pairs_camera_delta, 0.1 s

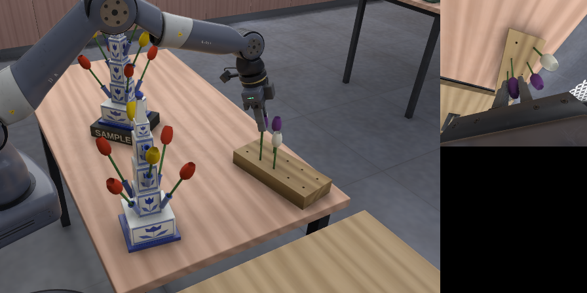R 114 -60 1165, 23 84 50, 27 -55 79, 21. Base. Camera 759, 3 -83 -56

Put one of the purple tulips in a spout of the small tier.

position x=-5 y=-21 z=-27 rotation rx=+0.4 ry=-0.2 rz=+0.3 grip=-3 | base forward=+0 left=+0 turn_left=+0.0
